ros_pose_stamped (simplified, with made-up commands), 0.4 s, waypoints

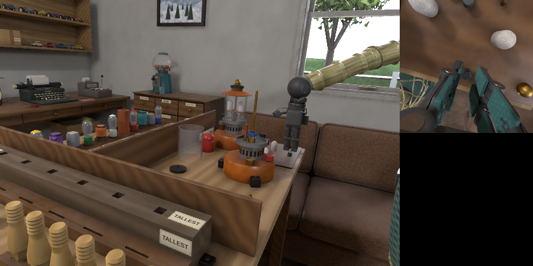R 571 -302 46, -1 0 -100, 30 -96 0, 22. Camera 170 702 358, 64 -72 -27, -73 -68 5
pose: {position: {x: 0.5715, y: -0.3021, z: 0.0464}, orientation: {x: 0.989, y: 0.150, z: -0.004, w: 0.002}}
gripper: {position: 0.0222}

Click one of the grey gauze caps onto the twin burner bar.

pose: {position: {x: 0.5714, y: -0.3028, z: 0.0213}, orientation: {x: 0.989, y: 0.150, z: -0.007, w: 0.004}}
